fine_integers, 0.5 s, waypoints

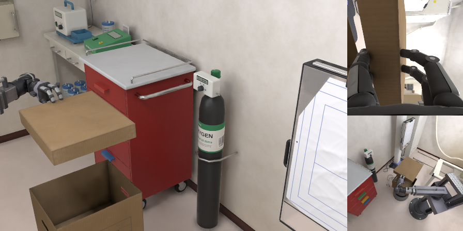R 441 -335 1020, -58 -82 -2, -1 -1 100, 60, tips 19 -79 146, 18 -3 139, -18 -4 139, -18 -80 144. Camera -990 -1056 1742, 87 14 -46, 16 -99 0
44090,-33497,102036,15334,-4868,-4776,5982,1887,-7902,14550,1842,-320,13924,-1842,-366,13879,-1842,-8047,14398

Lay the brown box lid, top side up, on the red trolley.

44100,-33506,107729,15419,-4886,-4770,4458,1849,-6278,15174,1842,-1757,12825,-1842,-1769,12818,-1842,-7105,14849
